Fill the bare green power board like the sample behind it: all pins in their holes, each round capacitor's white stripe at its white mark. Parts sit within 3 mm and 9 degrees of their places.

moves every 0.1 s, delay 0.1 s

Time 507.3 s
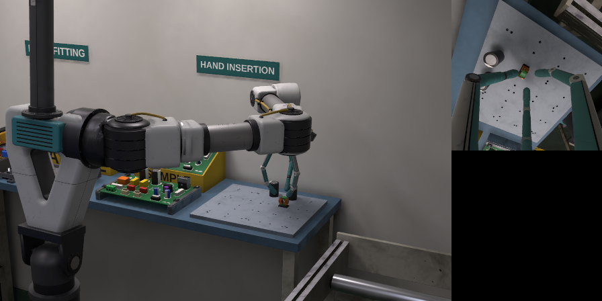C518 R543687734500600501454501411037t500475700i521512700m478513699e535614641

hold
hold
R498507500
R498514500499500501500
R498519500
R499517500
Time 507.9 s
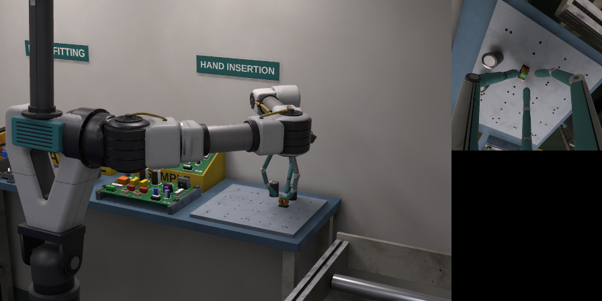C518 R543690734500600500454500411037t500475700i521512700m478513699e535615642

R499511500
Rt500504500i497498500m502499501
Rt500506500i495497500m504498501
Rt500506500m504498500
Rt500506500i495497500m505497500
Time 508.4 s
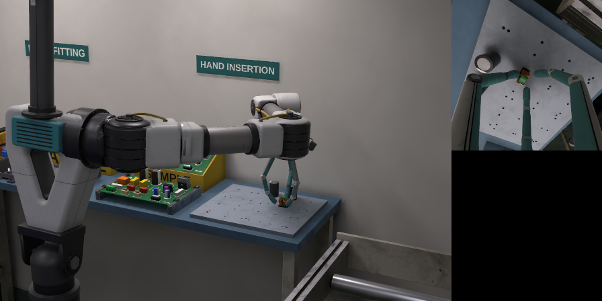C518 R543694734499600500454499411032t500479700i519511700m480512700e535617642

Rt500501500i495497500m505497500
R498499499i495497500m505497500
Ri499500500m505497500
Rm505497500
Rm505497500
